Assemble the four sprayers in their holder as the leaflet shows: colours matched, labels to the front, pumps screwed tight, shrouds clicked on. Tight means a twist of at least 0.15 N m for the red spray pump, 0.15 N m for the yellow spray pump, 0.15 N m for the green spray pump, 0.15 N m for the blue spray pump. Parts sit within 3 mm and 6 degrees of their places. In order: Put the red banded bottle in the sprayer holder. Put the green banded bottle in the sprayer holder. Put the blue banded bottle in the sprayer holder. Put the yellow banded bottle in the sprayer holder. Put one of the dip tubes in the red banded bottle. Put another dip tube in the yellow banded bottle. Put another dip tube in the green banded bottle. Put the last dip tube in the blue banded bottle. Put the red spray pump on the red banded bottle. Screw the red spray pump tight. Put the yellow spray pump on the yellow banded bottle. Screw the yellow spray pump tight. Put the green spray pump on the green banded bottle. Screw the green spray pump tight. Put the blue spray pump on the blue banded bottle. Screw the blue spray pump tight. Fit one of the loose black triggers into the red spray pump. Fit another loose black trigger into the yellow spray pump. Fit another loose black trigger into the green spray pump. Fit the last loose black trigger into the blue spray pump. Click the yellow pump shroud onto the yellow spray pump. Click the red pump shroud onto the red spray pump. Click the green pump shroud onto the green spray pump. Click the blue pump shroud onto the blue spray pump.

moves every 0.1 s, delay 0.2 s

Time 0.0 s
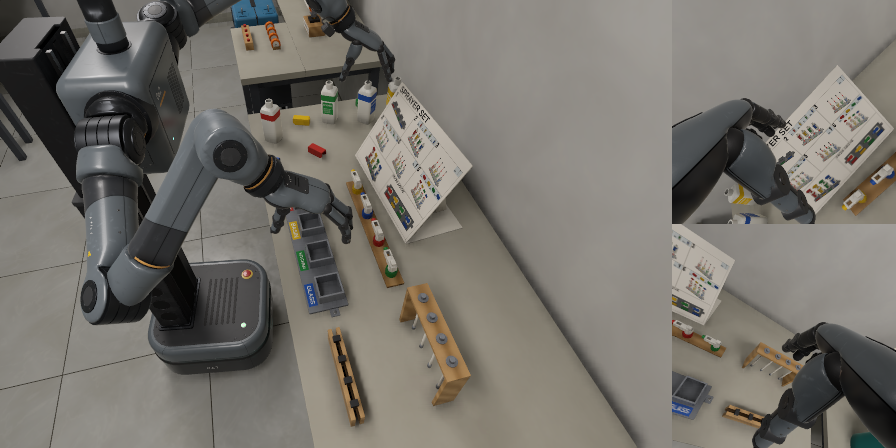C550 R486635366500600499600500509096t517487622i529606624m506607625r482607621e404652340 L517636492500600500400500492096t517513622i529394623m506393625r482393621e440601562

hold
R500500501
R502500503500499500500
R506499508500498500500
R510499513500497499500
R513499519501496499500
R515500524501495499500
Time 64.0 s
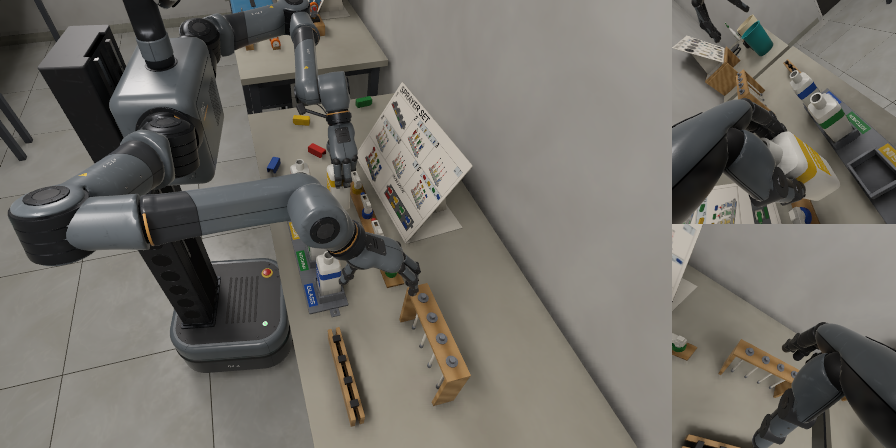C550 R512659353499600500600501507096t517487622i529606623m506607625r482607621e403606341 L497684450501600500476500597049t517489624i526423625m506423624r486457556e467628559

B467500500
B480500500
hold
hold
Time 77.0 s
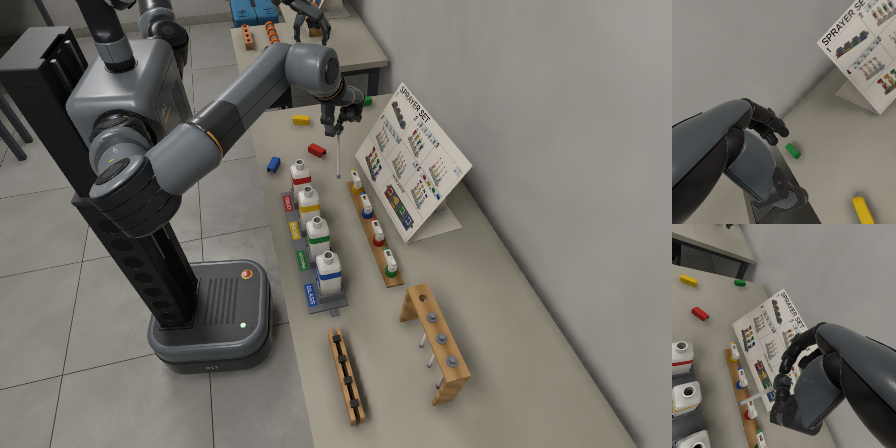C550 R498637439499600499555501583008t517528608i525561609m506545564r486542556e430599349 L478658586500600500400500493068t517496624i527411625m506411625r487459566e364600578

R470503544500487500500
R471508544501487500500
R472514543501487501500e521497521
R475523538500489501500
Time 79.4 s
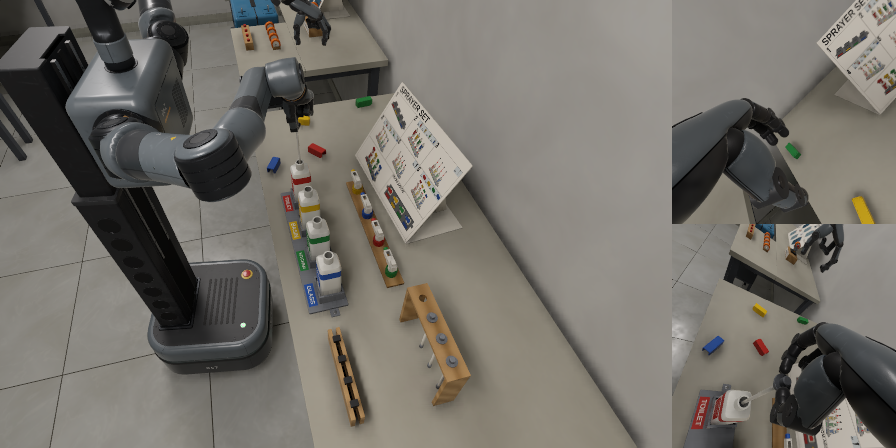C550 R471667477499600497519503598008t517528608i525561609m506545564r486542556e452604368 L478658586500600500400500493068t517496624i527411625m506411625r487459566e364600578

R500538499e507517503
R500536500
R500532500
R500525499
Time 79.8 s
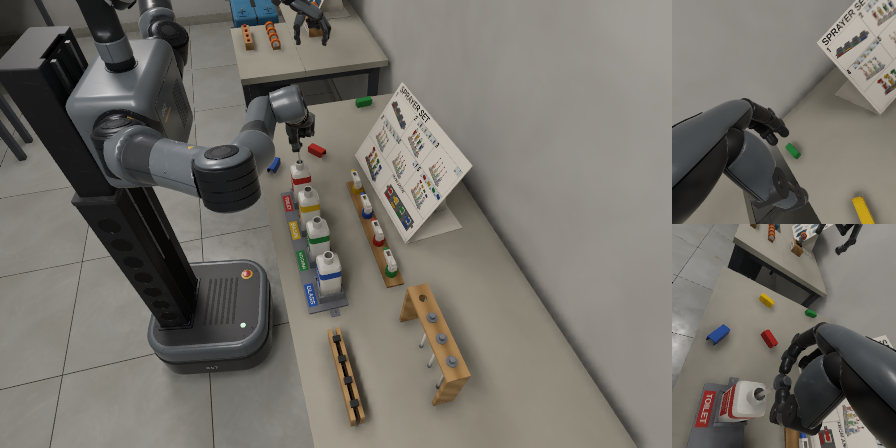C550 R471684477499600497519503598008t518528608i525561609m506545564r486542556e455612369 L478658586500600500400500493068t517496624i527411625m506411625r487459566e364600578

R500517499
R500511500
R500507500
R500504500
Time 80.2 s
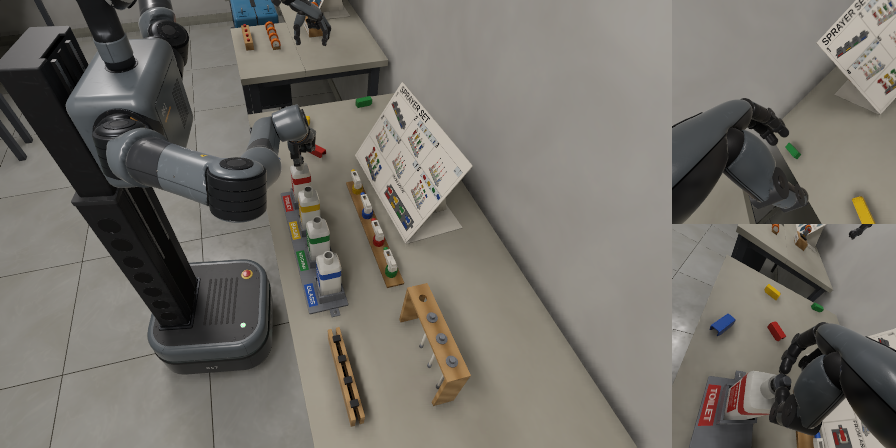C550 R471695477499600497519503598008t518528608i525561609m506545564r486542556e457619370 L478658586500600500400500493068t517496624i527411625m506411625r487459566e364600578

hold
hold
Rt501505498i500495498
R500499500t500502499i500498499
R500498500t500499500i500501500
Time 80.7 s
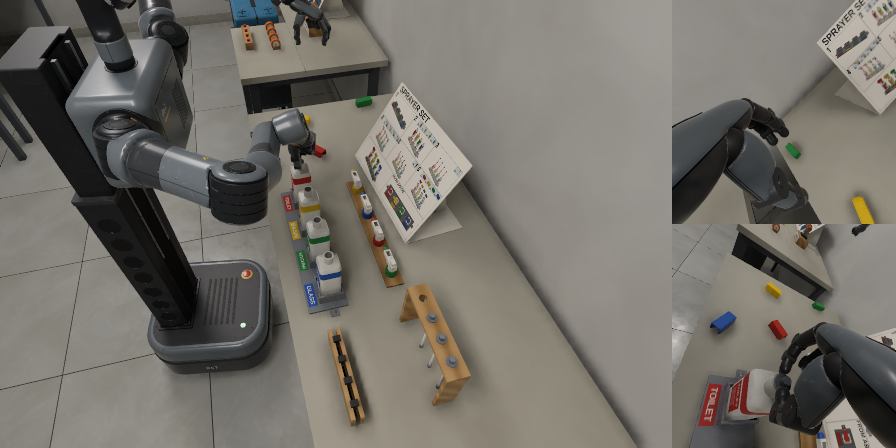C550 R472697477499600497519503598008t518528608i525561609m506545564r486542556e458620370 L478658586500600500400500493068t517496624i527411625m506411625r487459566e364600578

R500496500t500498500
R500488499t500497500i500502500
R502479497500501500500t500495500i501507500m500499503r500499502
R509474486500504500500t500491500i501511500m500499507r500499505
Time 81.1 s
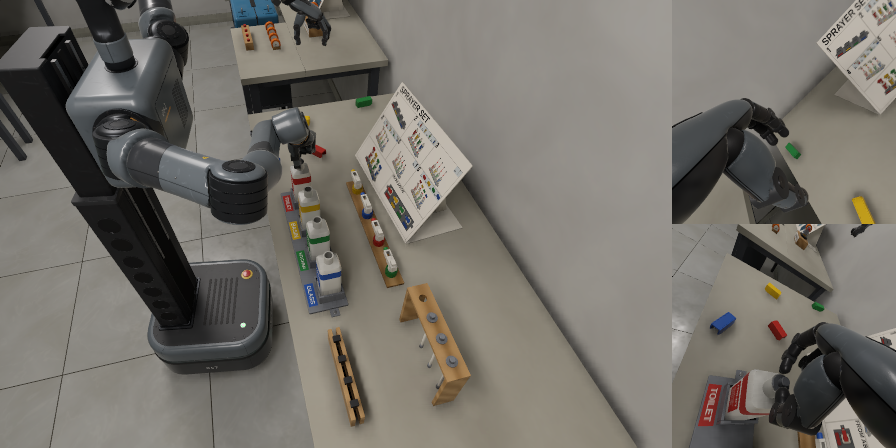C550 R471696477499600497519503598010t518527608i525562609m506545564r486542556e458620370 L478658586500600500400500493068t517496624i527411625m506411625r487459566e364600578

R516474473500507500500t500493501i501511500m500498507r500500506e481480480
R521482464500510500500t500496500m500500507r500499505e477484476
R525491459500511500500m500500505r500499505e475491474
R527496457500511500500r500499504e475496475
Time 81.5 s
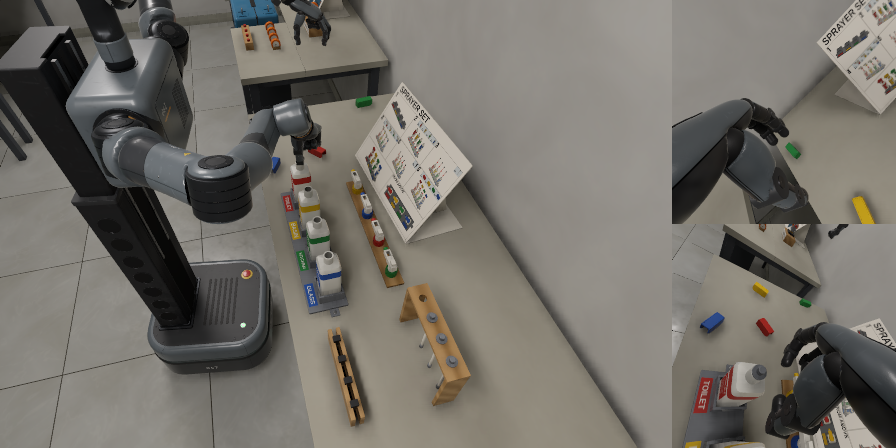C550 R477685469500600497527503596023t518519608i526573609m506543570r487542561e452612364 L478658586500600500400500493068t517496624i527411625m506411625r487459566e364600578

R527499456500511500500e476498478
R527501456500511500500r500500502e477498481
R527502457500511500500m500500501e480499485
R527502457500512500500e482499488
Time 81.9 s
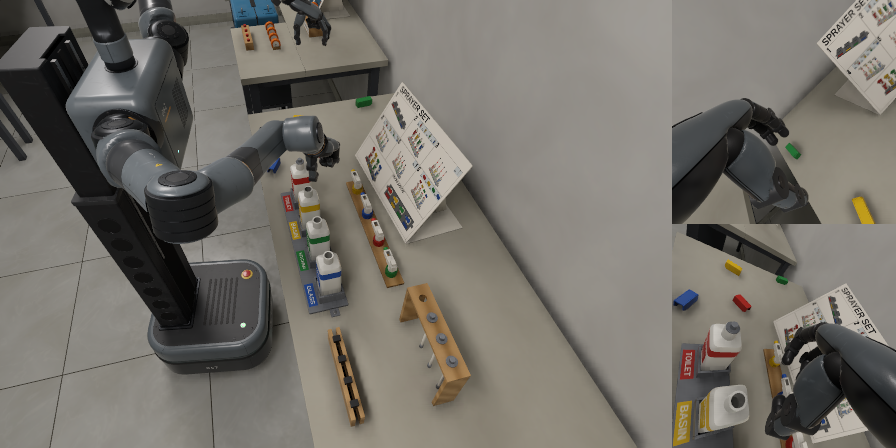C550 R488683450499600498543502590024t518519608i526575609m506543574r487541566e441610353 L478658586500600500400500493068t517496624i527411625m506411625r487459566e364600578

R527501457500512500500
R528501457500511499500
R527501456499511499500
R527501456499512500500
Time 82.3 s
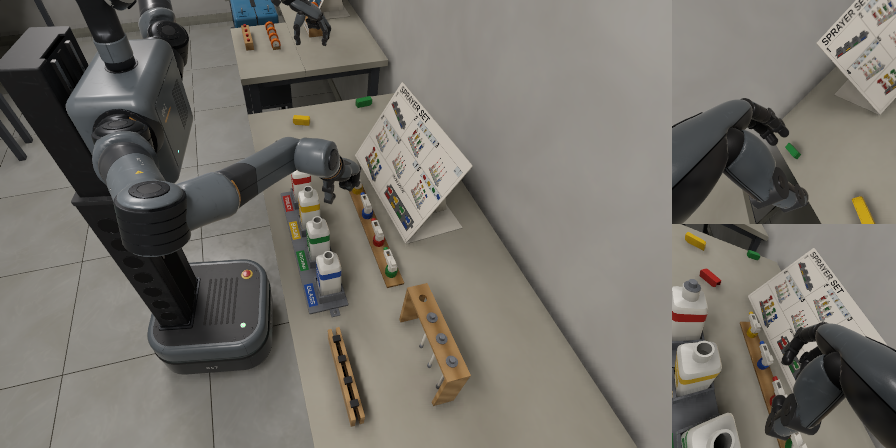C550 R501684431499600499558501581024t518518608i526575609m506543575r487541567e432610347 L478658586500600500400500493068t517496624i527411625m506411625r487459566e364600578

R527501457500512500500
R527501457500511500500
R527501456500511500500
R527501456500512500500e499498500
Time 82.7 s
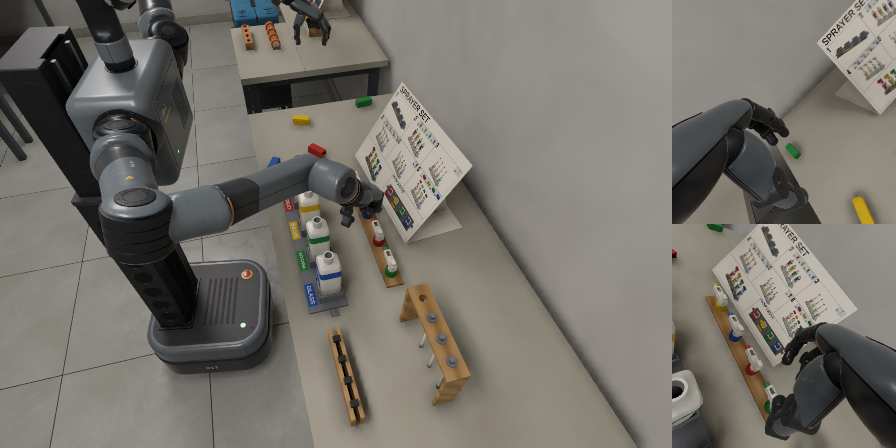C550 R513685412499600499572501570024t518518608i526575609m506543575r487541567e428610344 L478658586500600500400500493068t517496624i527411625m506411625r487459566e364600578

R527501457500512499500
R527500458500511499500
R527501457500511500500
R527501456500511500500
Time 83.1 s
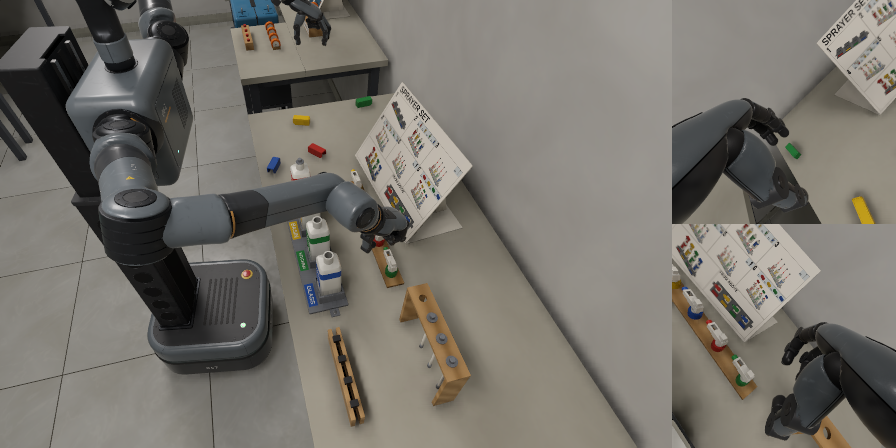C550 R525685392499600500583501556024t518518608i526575609m506543575r487541567e428610344 L478658586500600500400500493068t517496624i527411625m506411625r487459566e364600578

R527502456499511500500
R527501457499512499500
R527502458500512499500
R526504458500511499500e518506510
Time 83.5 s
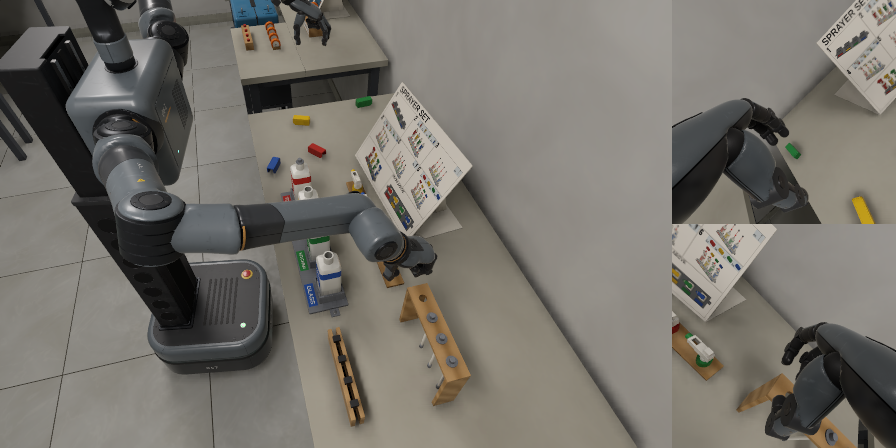C550 R537686373499600500591501541024t518518608i526575609m506543575r487541567e431613346 L478658586500600500400500493068t517496624i527411625m506411625r487459566e364600578

R523508462499510500500
R516512475499507499500
R508517488
R503511496500501500500
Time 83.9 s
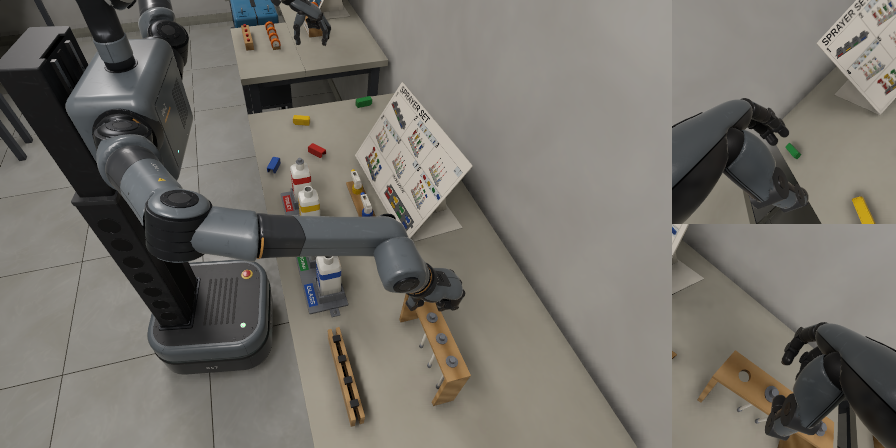C550 R548689355499600500597501526024t518518608i526575609m506543575r487541567e439617350 L478658586500600500400500493068t517496624i527411625m506411625r487459566e364600578

hold
R500500500
hold
Rt500503500i500497500
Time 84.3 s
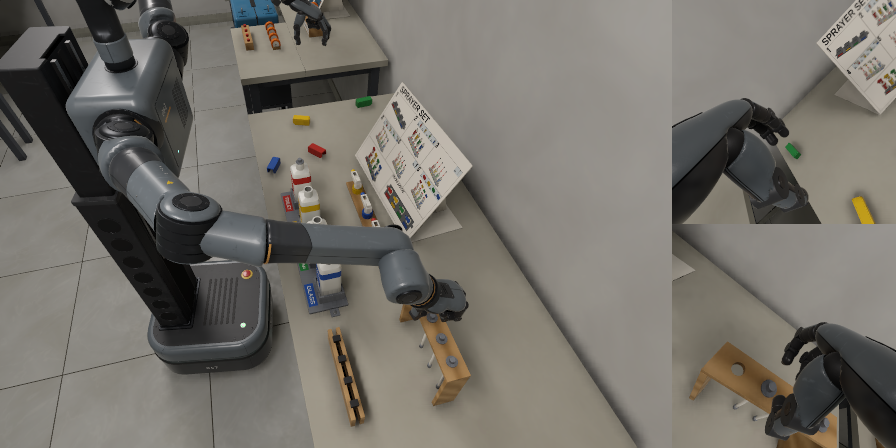C550 R549693353499600501597501524024t518518608i526575609m506543575r487541567e441620351 L478658586500600500400500493068t517496624i527411625m506411625r487459566e364600578

R500504501t500505500i500495500
R500509501499500499500i500495500
R500514500i500495500
R500517500t500502500i500495500
R500515500i500495500
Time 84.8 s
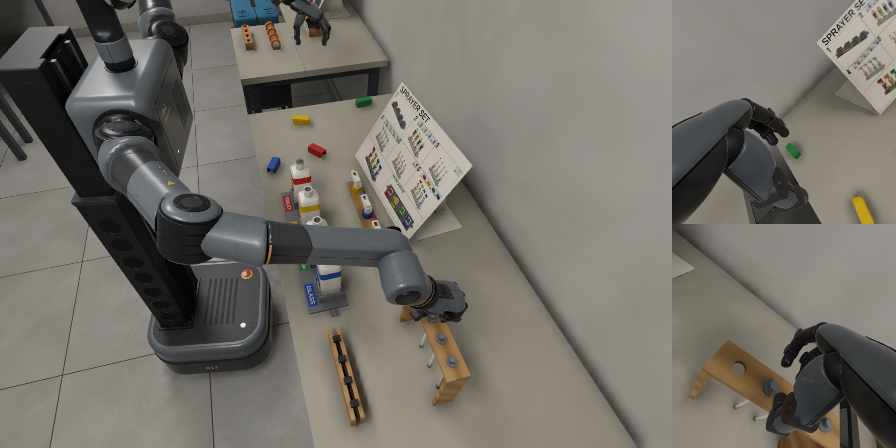C550 R549695354500600500597500524018t518522608i526570609m506543575r487541567e442620351 L478658586500600500400500493068t517496624i527411625m506411625r487459566e364600578

R500511500t500502500i500495500
R500505500t500503500i500495500
Rt500504500i500495500
Ri500495500
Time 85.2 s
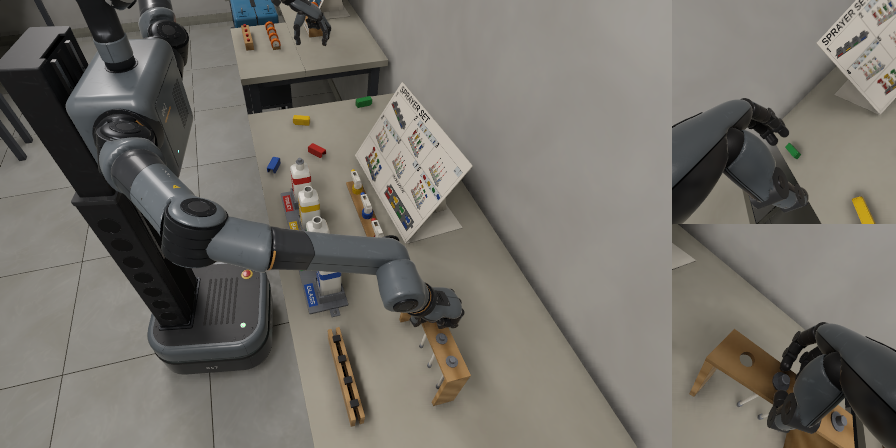C550 R549701354500600500597500524013t518524608i526565609m506543575r487541567e443623352 L478658586500600500400500493068t517496624i527411625m506411625r487459566e364600578

Rt500504500i500499500
Rt500499499i500499499
R499501499t500502499i500497498m500500499r500500499
Rt500503498i499494497m500500497r500500497
Rt500505498i499493497
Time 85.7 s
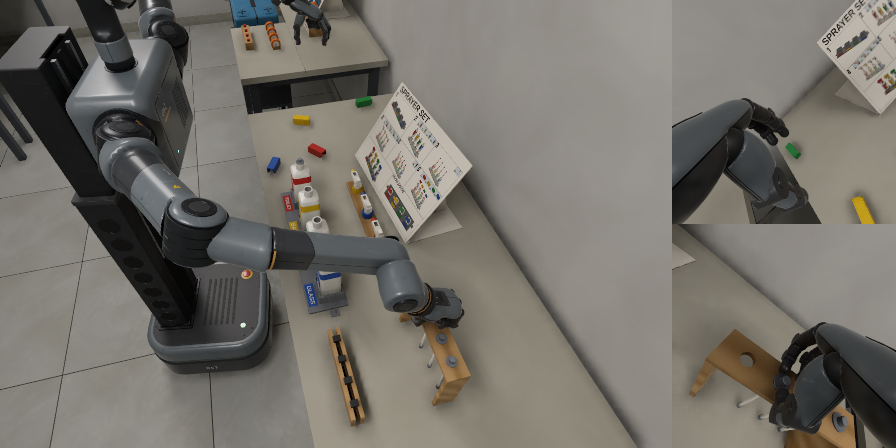C550 R549701354500600500597500524008t518528608i525562610m506543575r487541567e443623352 L478658586500600500400500493068t517496624i527411625m506411625r487459566e364600578

Rm500500497r500500497
Rt500506498i499492497m500500497r500500497
R500500500m500500497r500500497
R500494500m500500497r500500497
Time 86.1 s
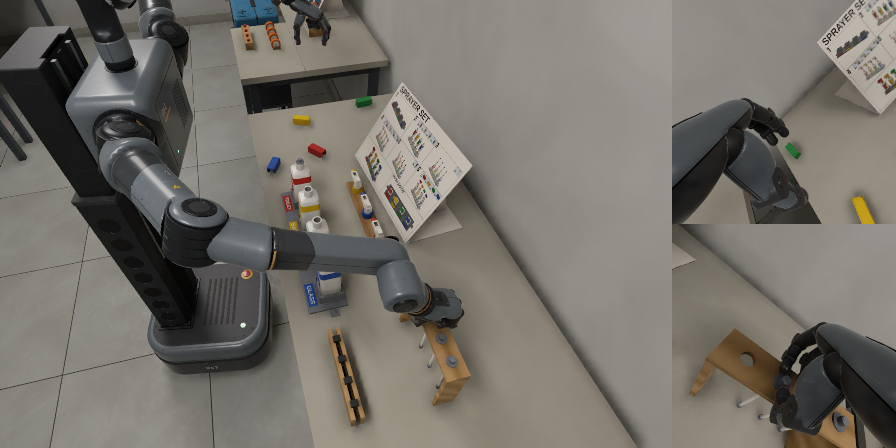C550 R549701354500600500597500524008t517528608i525561609m506543572r487541563e443623352 L478658586500600500400500493068t517496624i527411625m506411625r487459566e364600578

R499486500m500500497r500500497
R499475500
R499466500t502506497m500500497r500501497
R500457500e495481499
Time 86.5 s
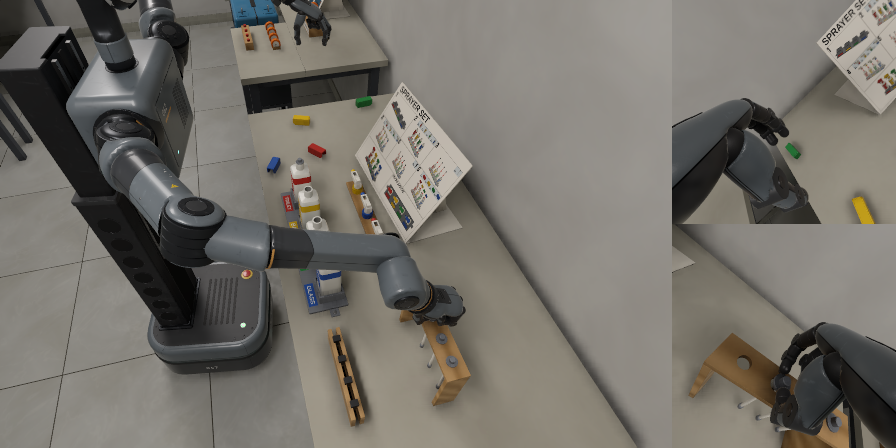C550 R549697354500600500597500524008t517528608i525561610m506544568r487541560e442622351 L478658586500600500400500493068t517496624i527411625m506411625r487459566e364600578

R500451501
R500448501m500501498r500501499
R500448500
R500448501
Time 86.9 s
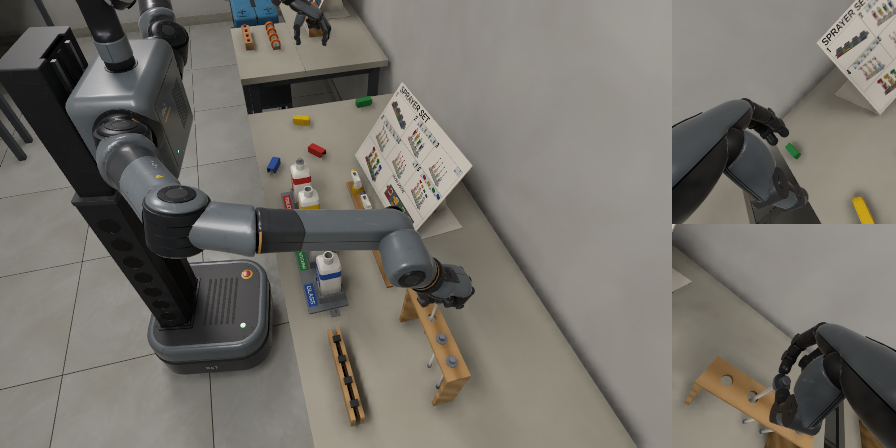C550 R549678354500600500597500524008t518528608i525561610m506544565r487542557e439615350 L478658586500600500400500493068t517496624i527411625m506411625r487459566e364600578

R498449503
R492453511500496501500
R485458521500493501500e488485498
R478469530500490500500e483486494
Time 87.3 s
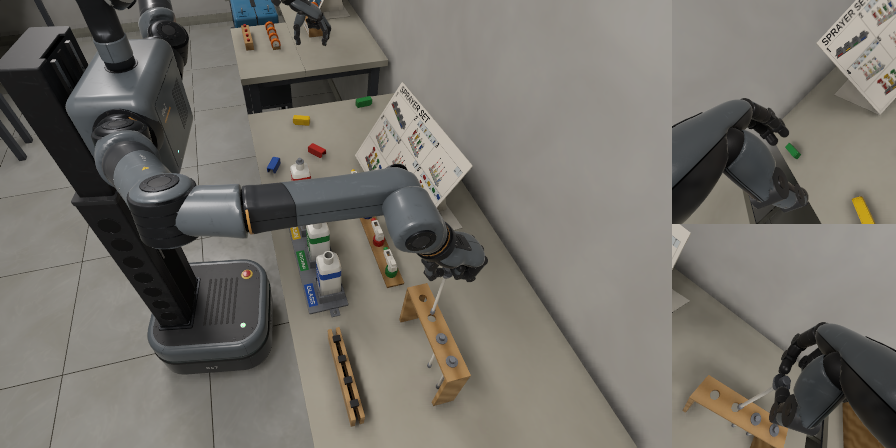C550 R548655355500600500597500525008t518528608i525561610m506545564r486542557e437609350 L478658586500600500400500493068t517496624i527411625m506411625r487459566e364600578

R473479536500487500500
R470489540500486501500
R470494542501486501500
R470499542501486501500
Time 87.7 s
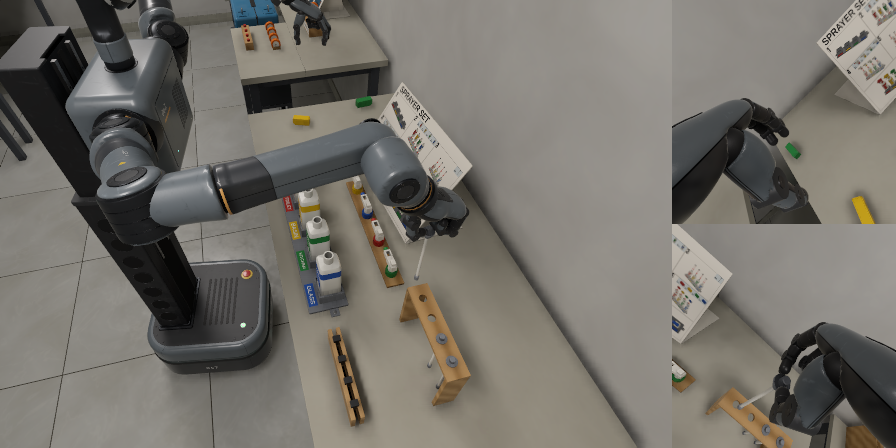C550 R538642369500600499591500541008t518528608i525561610m506545564r486542557e430604348 L478658586500600500400500493068t517496624i527411625m506411625r487459566e364600578

R470502542500485501500
R469503542500485501500
R469503542501486501500
R469503543501486501500
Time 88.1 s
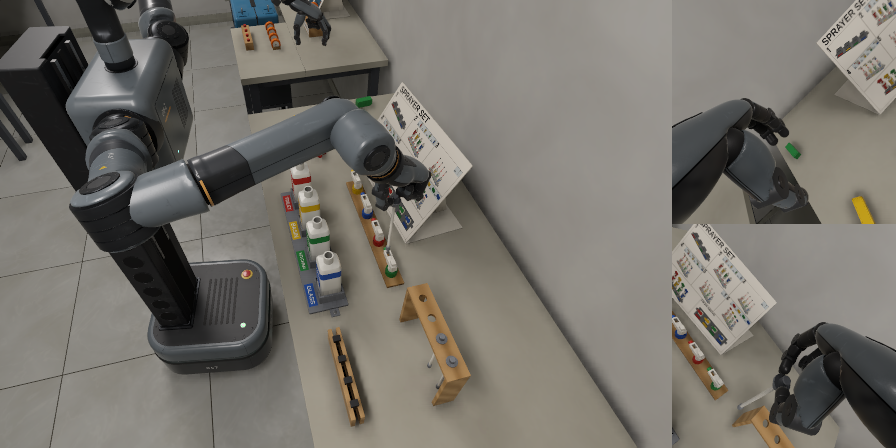C550 R525642387500600499580501560008t518528608i525561610m506545564r486542557e423603344 L478658586500600500400500493068t517496624i527411625m506411625r487459566e364600578

R469503543500485500500e495496500
R470503542500485500500e497495501
R470503542501486501500
R469503542501486501500
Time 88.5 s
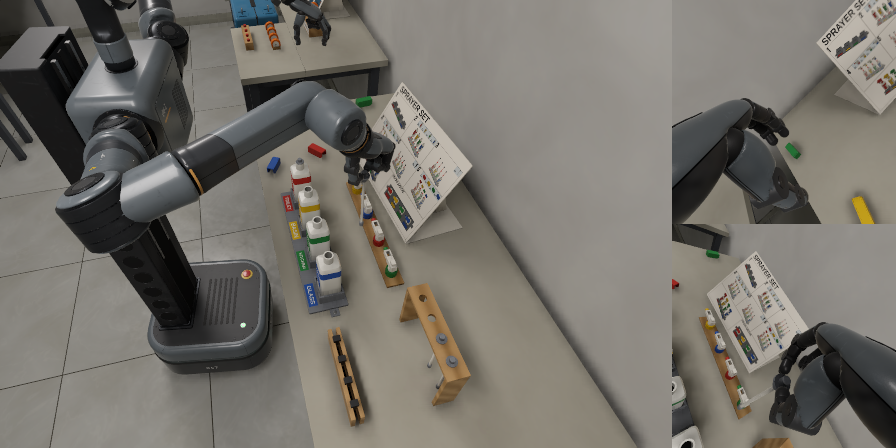C550 R511643406500600498565501576008t518528608i525561610m506545564r486542557e420602343 L478658586500600500400500493068t517496624i527411625m506411625r487459566e364600578

R470503541500486501500
R470503542500486501500
R470503542501485501500
R469505542501485501500
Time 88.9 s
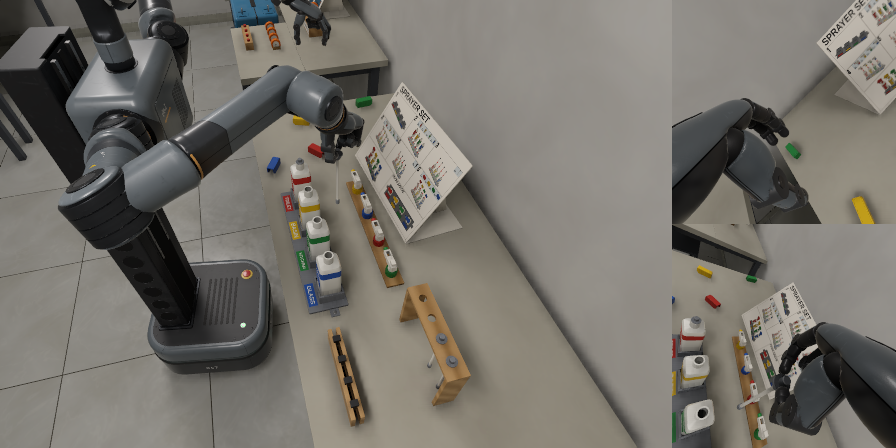C550 R497644425500600498547501588008t518528608i525561610m506545564r486542557e421601344 L478658586500600500400500493068t517496624i527411625m506411625r487459566e364600578

R470509540500486500500e513494509
R473517536500488500500
R478523531501490500500
R487526519501494501500
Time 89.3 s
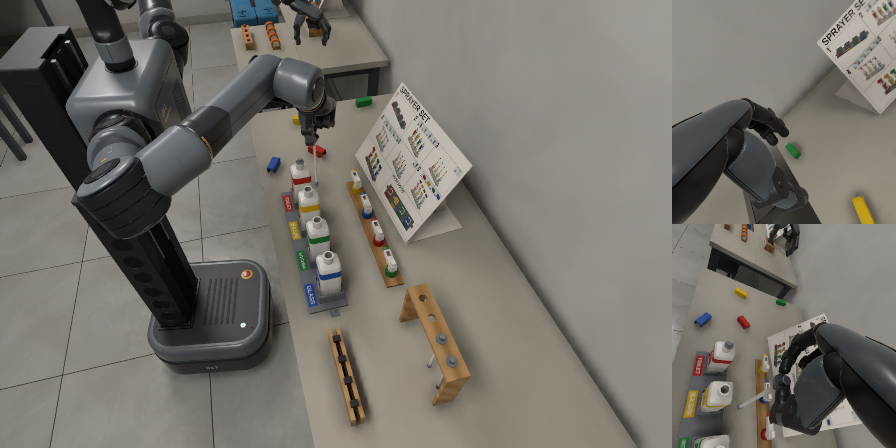C550 R484647443500600498527502596008t518528608i525561610m506545564r486542557e426599348 L478658586500600500400500493068t517496624i527411625m506411625r487459566e364600578

R495523506501497501500
R499514500
hold
R499500500
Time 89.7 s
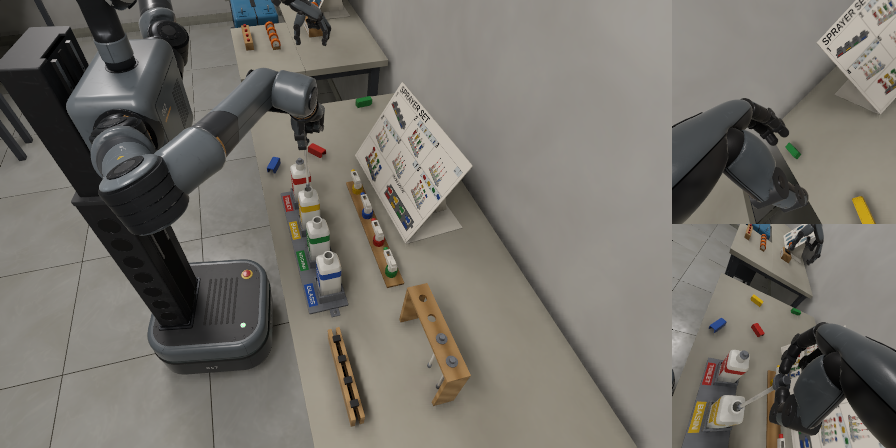C550 R479658450499600499519501598008t518528608i525561610m506545564r486542557e432601350 L478658586500600500400500493068t517496624i527411625m506411625r487459566e364600578

hold
hold
R500500500501501500500
R500500500502501500500
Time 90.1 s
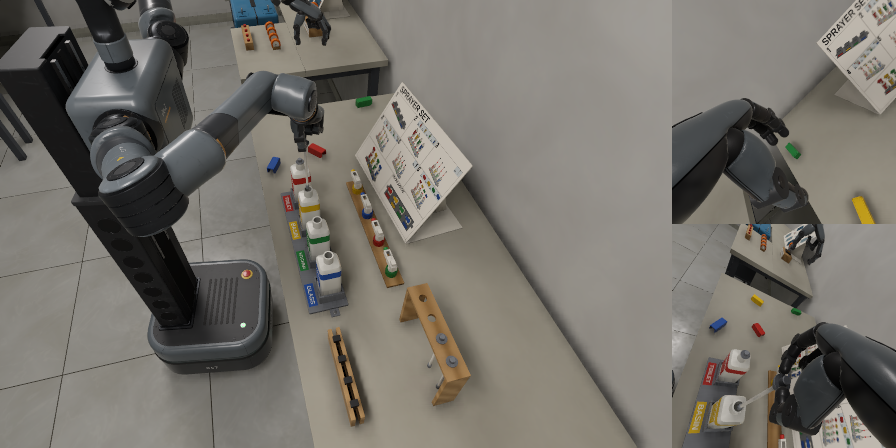C550 R479658450499600499519501598008t518528608i525561610m506545564r486542557e432601350 L478658586500600500400500493068t517496624i527411625m506411625r487459566e364600578

hold
R500502499
R500506500
R500510500
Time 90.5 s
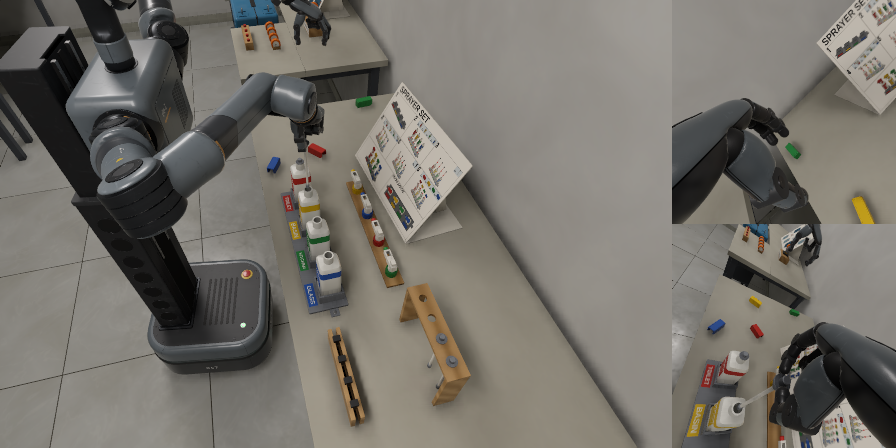C550 R479658450499600501520499598008t518528608i525561610m506545564r486542557e431601349 L478658586500600500400500493068t517496624i527411625m506411625r487459566e364600578

R500519500
R500528499
R500535499e506507501
R500537500
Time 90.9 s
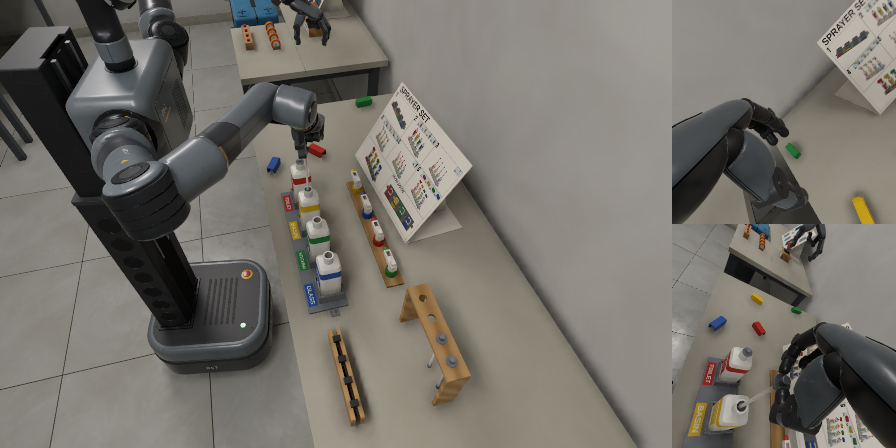C550 R479665450499600501520499598008t518528608i525561610m506545564r486542557e432603349 L478658586500600500400500493068t517496624i527411625m506411625r487459566e364600578

R500538500
R500538500
R500536499
R500532499
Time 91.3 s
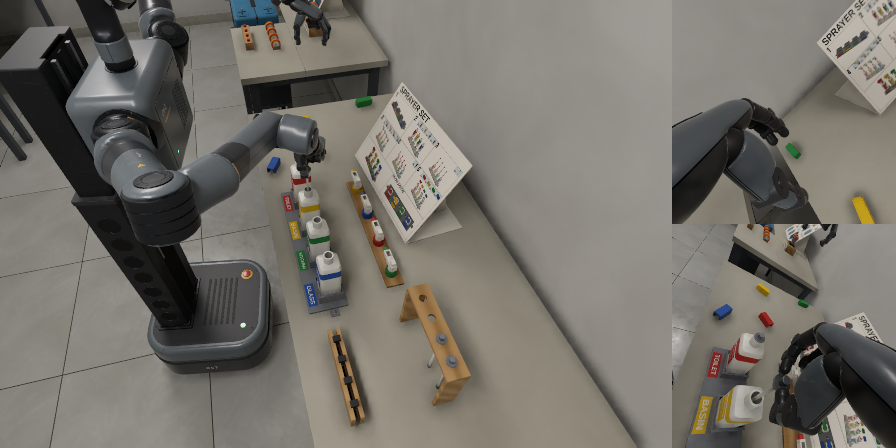C550 R479682450499600501520499598008t518528608i525561610m506545564r486542557e436607350 L478658586500600500400500493068t517496624i527411625m506411625r487459566e364600578

R500524499
R499516500
R499511500
R500507500e502500501
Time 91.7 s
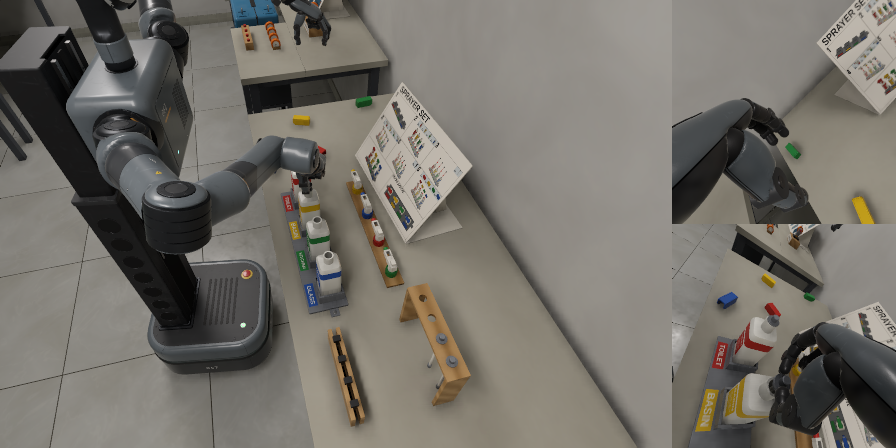C550 R479694449499600501520499598008t518528608i525561610m506545564r486542557e439613351 L478658586500600500400500493068t517496624i527411625m506411625r487459566e364600578

R500504500
hold
hold
hold
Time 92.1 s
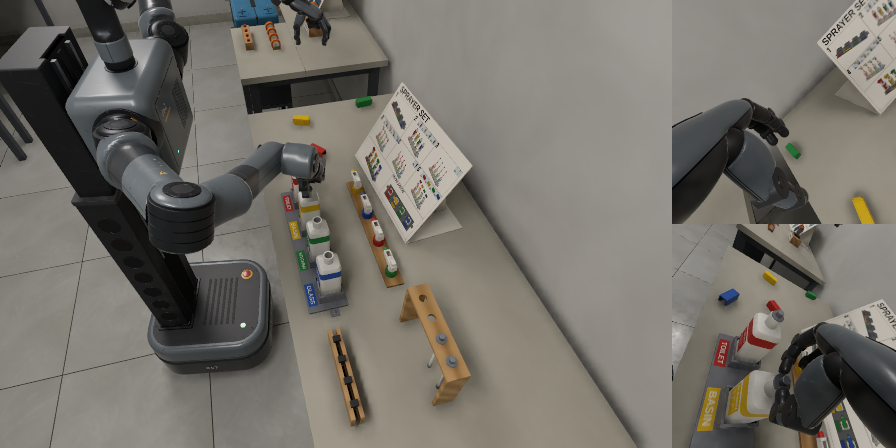C550 R478697450499600501520499598008t518528608i525561610m506545564r486542557e440614351 L478658586500600500400500493068t517496624i527411625m506411625r487459566e364600578

Rt500503499i500496498
R500499500t500499500i500499500
R500498500i500501500
R500496500t500498500i500502500
R501487499t500497500i500503500
R502478496500501500500t500493500i501509499m500499504r500499504
